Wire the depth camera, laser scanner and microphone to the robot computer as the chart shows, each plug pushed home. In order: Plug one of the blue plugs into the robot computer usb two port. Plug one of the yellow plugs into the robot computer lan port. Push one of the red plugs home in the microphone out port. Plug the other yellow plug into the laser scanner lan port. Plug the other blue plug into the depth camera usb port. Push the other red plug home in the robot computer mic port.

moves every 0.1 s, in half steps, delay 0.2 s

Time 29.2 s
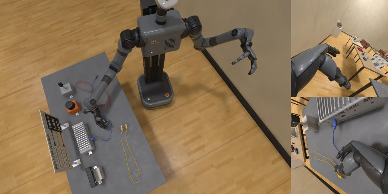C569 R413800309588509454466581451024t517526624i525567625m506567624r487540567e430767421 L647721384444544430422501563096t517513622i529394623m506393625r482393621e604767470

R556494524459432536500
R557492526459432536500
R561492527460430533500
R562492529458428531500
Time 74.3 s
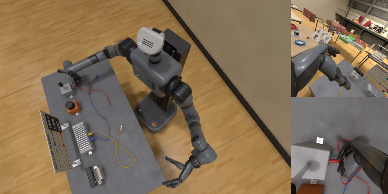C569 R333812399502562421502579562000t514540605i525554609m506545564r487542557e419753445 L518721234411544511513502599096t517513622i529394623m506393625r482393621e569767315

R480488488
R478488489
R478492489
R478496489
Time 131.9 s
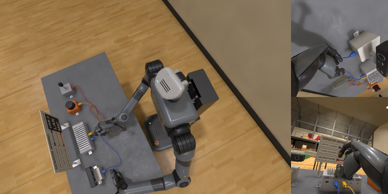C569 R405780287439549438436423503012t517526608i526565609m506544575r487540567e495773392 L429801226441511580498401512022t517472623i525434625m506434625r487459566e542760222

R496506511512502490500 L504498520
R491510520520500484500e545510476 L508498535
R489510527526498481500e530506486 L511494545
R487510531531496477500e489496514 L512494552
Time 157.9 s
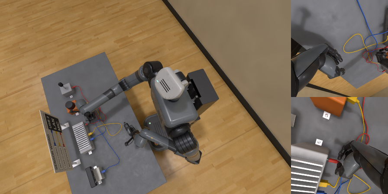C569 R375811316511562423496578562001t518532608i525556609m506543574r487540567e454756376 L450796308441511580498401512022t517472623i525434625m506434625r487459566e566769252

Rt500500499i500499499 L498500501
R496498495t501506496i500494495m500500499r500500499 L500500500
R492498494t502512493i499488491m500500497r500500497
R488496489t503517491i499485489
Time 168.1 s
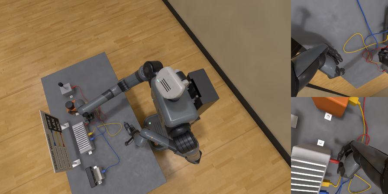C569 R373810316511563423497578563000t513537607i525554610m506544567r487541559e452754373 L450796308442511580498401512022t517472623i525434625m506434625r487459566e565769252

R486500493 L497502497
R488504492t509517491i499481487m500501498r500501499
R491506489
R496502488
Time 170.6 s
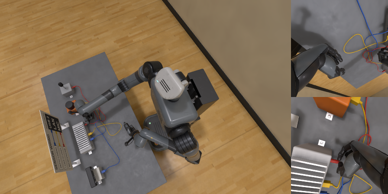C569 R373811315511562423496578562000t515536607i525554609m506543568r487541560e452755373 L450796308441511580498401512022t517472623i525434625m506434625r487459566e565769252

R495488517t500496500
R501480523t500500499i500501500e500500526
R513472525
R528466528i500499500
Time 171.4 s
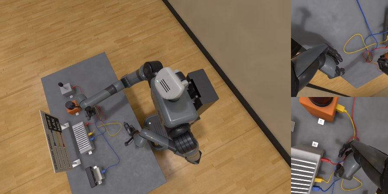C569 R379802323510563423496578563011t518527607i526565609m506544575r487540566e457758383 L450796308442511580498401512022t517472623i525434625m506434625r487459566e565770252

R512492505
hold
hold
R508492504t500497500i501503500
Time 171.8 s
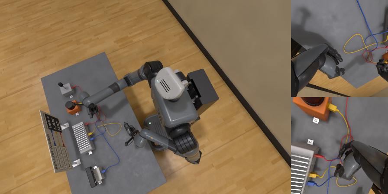C569 R383798326510563423496578563011t518527607i526565609m506544575r487540566e461760387 L450796308442511580498401512022t517472623i525434625m506434625r487459566e565770252

R520478509t500491500i501509500
R535462518t500489502i501513502
R546448525t500490502e525506534
R550442526e521496550
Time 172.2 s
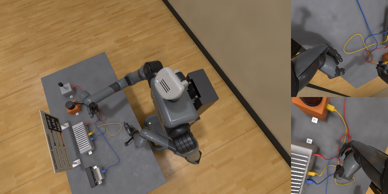C569 R386795327510563423496578562020t517522607i526571609m506544575r487540566e462761388 L450796308441511580498401512022t517472623i525434625m506434625r487459566e565770252

R549444525e512484562
R539456520e506480557
R526472513e500478544
R511486507e499486524
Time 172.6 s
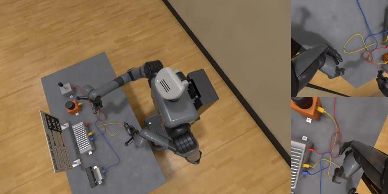C569 R397784332510563423496578563031t517514609i527579611m506544575r487540566e467760398 L450796308442511580498401512022t517472623i525434625m506434625r487459566e565769252

R503496500
hold
hold
hold
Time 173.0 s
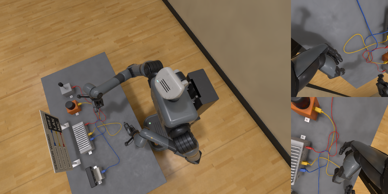C569 R399781333510563423496578563031t517514609i527579611m506544575r487540566e467758404 L450796308441511580498401512022t517472623i525434625m506434625r487459566e565769252

hold
hold
R500500503
hold
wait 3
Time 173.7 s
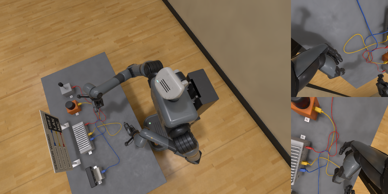C569 R399781333511562423496578562031t517514609i527579611m506544575r487540566e467758404 L450796308441511580498401512022t517472623i525434625m506434625r487459566e565769252

hold
hold
hold
hold
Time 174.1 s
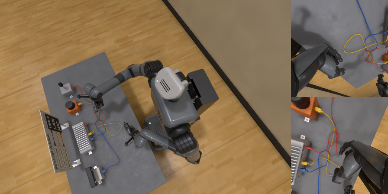C569 R399781333511562423496578562031t517514609i527579611m506544575r487540566e467758404 L450796308441511580498401512022t517472623i525434625m506434625r487459566e565769252

hold
hold
hold
hold
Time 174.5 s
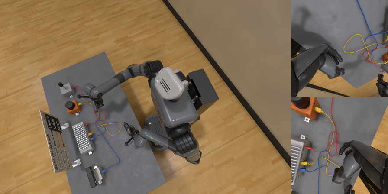C569 R399781334511563423496578562031t517514609i527579611m506544575r487540566e467758404 L450796308441511580498401512022t517472623i525434625m506434625r487459566e565769252

done
